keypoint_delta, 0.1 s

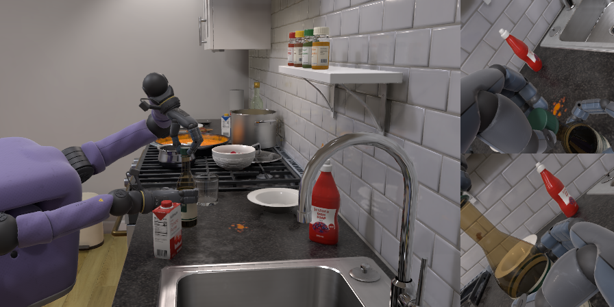R -131 394 1263, 43 15 89, 90 1 -44, 50, tips 17 7 106, 26 72 107, 7 72 107. L -129 267 1271, -1 100 0, -94 -1 33, 22, tips 17 -21 105, 26 -59 106, 7 -59 106. Camera 494, 0 22 98, 100 1 0

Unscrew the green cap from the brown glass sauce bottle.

R500500500514500493487500506t501532494i500478495m500488498 L500502500494499503507500499t500504500i500495500m500495500
